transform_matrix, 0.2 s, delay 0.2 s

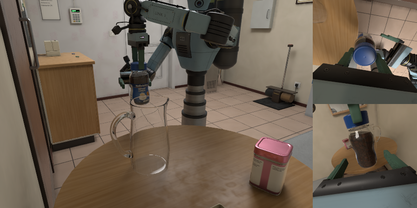R 466 180 162, 19 97 -11, 98 -20 0, 107. L 479 239 259, 0 0 -100, -8 -100 0, 64. Camera 810 1027 402, -43 -83 -34, -89 46 -1
right matrix: 0.026 0.981 0.195 0.466 0.108 -0.196 0.975 0.180 0.994 -0.005 -0.111 0.162; gripper: 0.107
left matrix: 0.997 -0.083 -0.003 0.479 -0.083 -0.997 -0.001 0.239 -0.003 0.001 -1.000 0.259; gripper: 0.064

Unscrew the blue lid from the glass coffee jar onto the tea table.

right matrix: 0.026 0.980 0.197 0.476 0.108 -0.198 0.974 0.233 0.994 -0.004 -0.111 0.158; gripper: 0.104
left matrix: 0.997 -0.083 -0.003 0.479 -0.083 -0.997 -0.001 0.239 -0.003 0.001 -1.000 0.260; gripper: 0.053
